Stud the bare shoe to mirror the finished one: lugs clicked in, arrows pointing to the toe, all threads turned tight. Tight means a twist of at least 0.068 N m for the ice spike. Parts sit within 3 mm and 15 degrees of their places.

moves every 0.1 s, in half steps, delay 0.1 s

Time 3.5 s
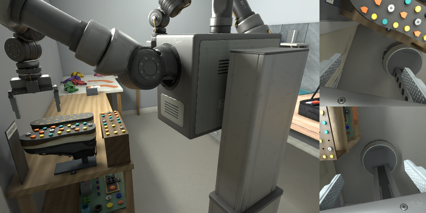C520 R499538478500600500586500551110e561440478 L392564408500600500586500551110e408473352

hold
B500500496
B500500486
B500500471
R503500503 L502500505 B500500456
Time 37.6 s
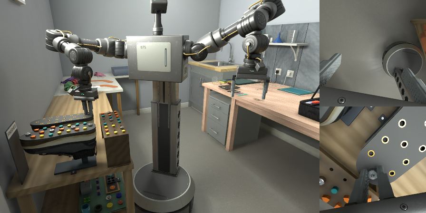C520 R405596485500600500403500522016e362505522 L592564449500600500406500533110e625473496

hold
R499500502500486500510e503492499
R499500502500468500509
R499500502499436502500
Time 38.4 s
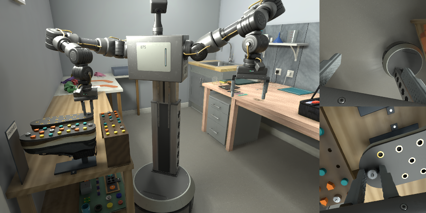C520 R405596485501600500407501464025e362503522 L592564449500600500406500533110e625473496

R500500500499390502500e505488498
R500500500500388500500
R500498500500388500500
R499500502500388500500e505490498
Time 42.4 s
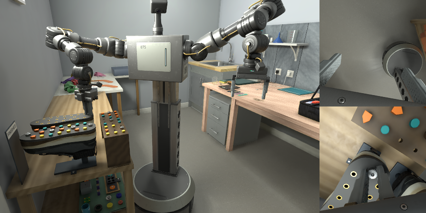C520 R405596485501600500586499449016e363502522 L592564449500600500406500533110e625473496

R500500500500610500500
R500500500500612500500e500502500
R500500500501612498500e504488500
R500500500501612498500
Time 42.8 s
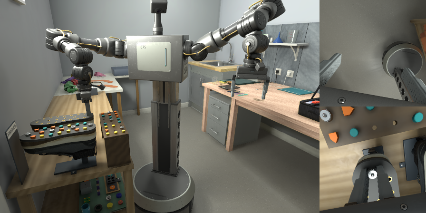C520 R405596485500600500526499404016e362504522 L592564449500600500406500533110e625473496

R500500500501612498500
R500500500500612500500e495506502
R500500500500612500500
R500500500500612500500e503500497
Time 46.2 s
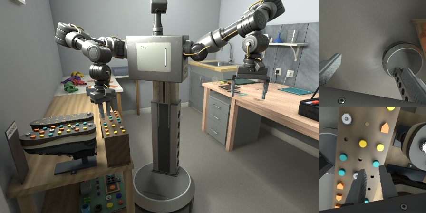C520 R433594469501600500437501423024e388499502 L592564449500600500406500533110e625473496

R578514455497408501500
R569512462497420501500
R549508473498442499500
R526504485500466500500
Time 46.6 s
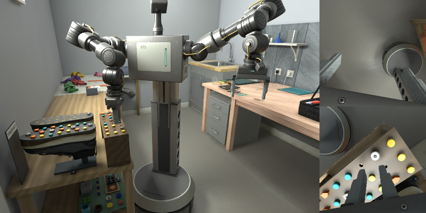C520 R449597460500600500495500400024e406499494 L592564449500600500406500533110e625473496

R507502494
hold
hold
hold
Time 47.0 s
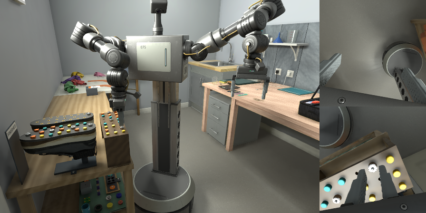C520 R452598458500600500511500401024e410499493 L592564449500600500406500533110e625473496

R500510500
R500520500
R500526500
R500522500
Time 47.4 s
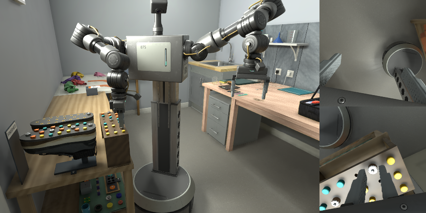C520 R453600458500600500510500401024e410501493 L592564449500600500406500533110e625473496

R500516500
R500510500500500500476
hold
hold
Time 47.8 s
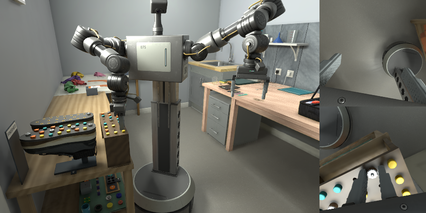C520 R453603458500600500510500401017e411504492 L592564449500600500406500533110e625473496

hold
R499498502
R497488501500498500500e498484504
R495474502498494499500e497470507
R485452504500476500500e487454514
R472436510500454500500
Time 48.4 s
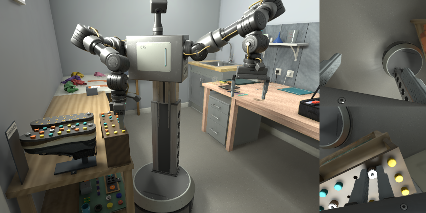C520 R452601458500600500512500401016e411501493 L592564448500600500406500533110e625473496

R454442515500428500500
R441460521500406500500
R434482522500396500500
R432494521500390500500e461464529
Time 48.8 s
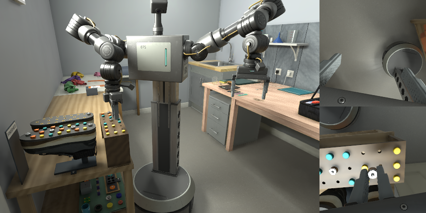C520 R444590461501600499555499416016e404490498 L592564449500600500406500533110e625473496

R433502524499390502500e456482527
R434500522499390502500e447494527
R434500522500390500500e441506527
R432500521500390500500e437512530
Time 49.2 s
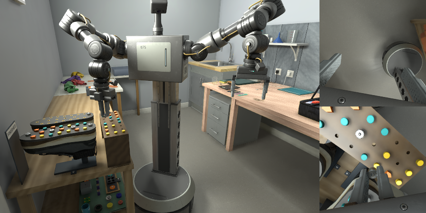C520 R431590465501600499598499478016e394486504 L592564449500600500406500533110e625473496

R431502523499388502500e439514531
R431502523499390502500e443512532
R434500522499390502500e444512535
R434502522500390500500e448512536
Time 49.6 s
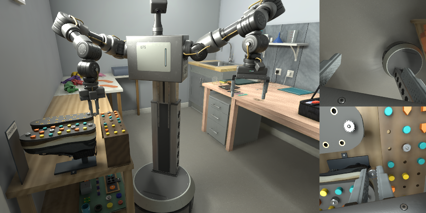C520 R417590469501600499585500553016e382488510 L592564449500600500406500533110e625473496

R436502523500390500500e447516538
R434500522500388500500e450510540
R433500524499388502500e453516539
R434500522499392502500e459508539
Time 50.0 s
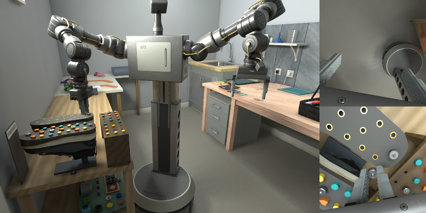C520 R404590474501600499524500597016e371491518 L592564449500600500406500533110e625473496

R439502520499398502500
R445500518501408503500
R462500512502436501500
R480498507500464500500
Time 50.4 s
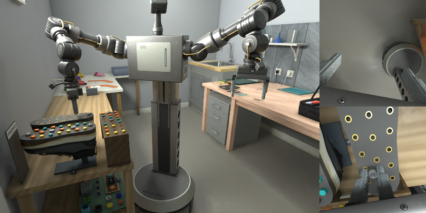C520 R391590478500600500454501589016e364491525 L592564449500600500406500533110e625473496

R493500501500486500500
hold
R500500500500498500500
hold
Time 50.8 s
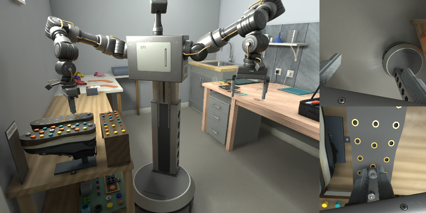C520 R388590479501600500440500580016e363491527 L592564449500600500406500533110e625473496

hold
hold
R500510500500504500500
R500518500500506500500
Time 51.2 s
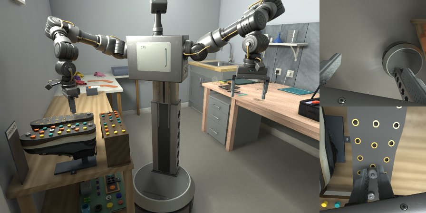C520 R388590479501600500440501580016e363491527 L592564449500600500406500533110e625473496

R500522500500506500500
R500518500500506500500
R500514500
R500510500
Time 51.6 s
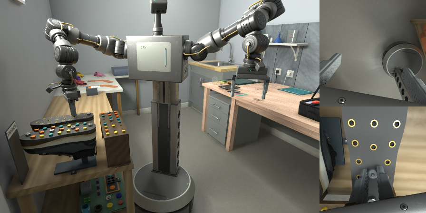C520 R388594479501600500444500583016e362493526 L592564449500600500406500533110e625473496

hold
hold
hold
R502506501500516500500
R501506503500536500500
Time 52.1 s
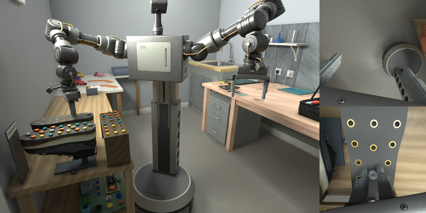C520 R388595479500600500444500583016e362494525 L592564449500600500406500533110e625473496

R501506503500570500500
R502506501501600498500
R502506501501616498500e492514503
R502506501501620498500
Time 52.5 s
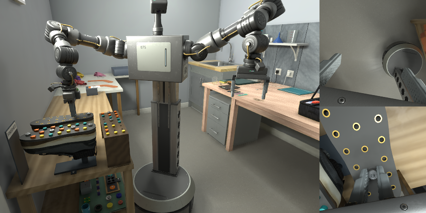C520 R388595479500600500484500599016e361496526 L592564449500600500406500533110e625473496

R502506501500618500500
R501506498500620500500
R501506498499620497500
R501506498499620497500
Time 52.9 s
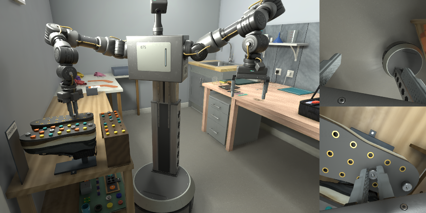C520 R388595479500600500562500578016e360499526 L592564449500600500406500533110e625473496

R501506498500620500500e496514500
R499504497500622500500
R499504497501620498500
R499504497501620498500
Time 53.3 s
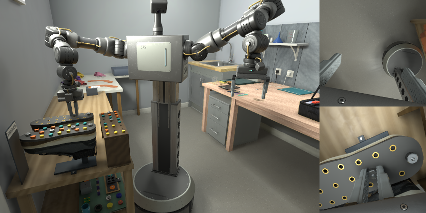C520 R388595480500600500600500506016e359502527 L592564449500600500406500533110e625473496

R497504497500620500500e501502498
R497504497500620500500e503492499
R497504497500620500500
R497504497500620500500
